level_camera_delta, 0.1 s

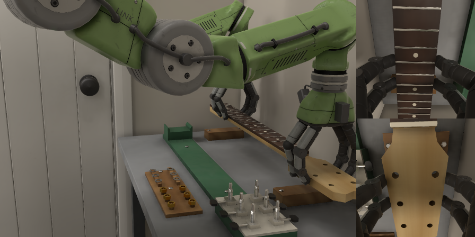R 257 278 716, 0 100 0, 97 0 25, 69, tips 18 -42 146, 18 43 147, -18 41 147, -18 -41 146. L 152 268 1128, 0 100 0, -97 0 -25, 45, tips 19 30 146, 18 -31 146, -18 -32 146, -18 31 146. Base. Camera 1222, 0 24 97, 100 0 0

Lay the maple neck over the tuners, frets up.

R482478495500500500485t500529493i500458488m500456486r500542486 L482477495500500500485t500473490i500540483m500540483r500461483 B500500500
